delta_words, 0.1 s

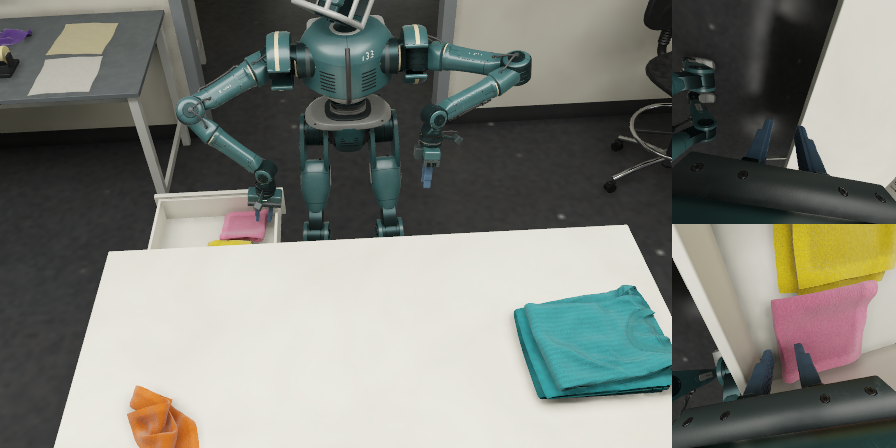R -310 1586 1605, -15 99 1, -99 -15 -3, 29. L 221 1350 1504, -8 96 -26, 3 -26 -96, 31. Base. Camera 2281, -3 71 70, 100 4 0

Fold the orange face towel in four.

R right 1 up 27 near 3 tipright 3 open 1 L right 0
